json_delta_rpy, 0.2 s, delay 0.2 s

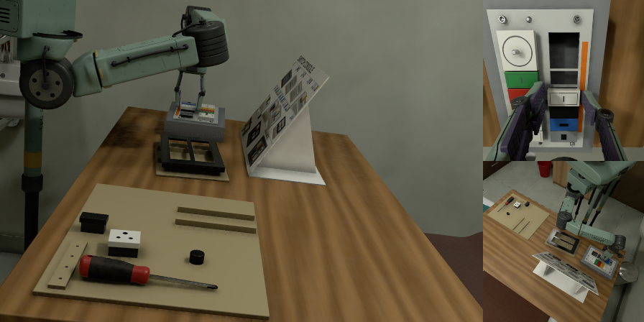R 375 519 78, 1 0 -100, -96 -29 -1, 51. Base. Camera 939 -1144 454, -21 93 -29, 96 26 14

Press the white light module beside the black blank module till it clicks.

{"arm": {"position": {"x": 0.0, "y": 0.9, "z": 7.4}, "grip": 0.43}}
